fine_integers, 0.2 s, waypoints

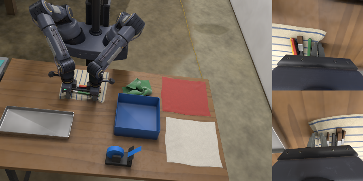R 552 -77 13, 1 0 -100, -100 0 -1, 17. L 553 69 13, -2 0 -100, 100 0 -2, 2. Base. Camera 1624 181 1248, -68 7 -73, -3 99 12
55236,-7667,1345,-22159,22205,-46,1697,55260,6923,1321,-22047,-22110,239,225,0,0,0

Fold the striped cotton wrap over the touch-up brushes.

54865,-7670,1170,-22172,22214,-24,1000,55197,6958,1049,-22030,-22086,252,175,-6,11,1
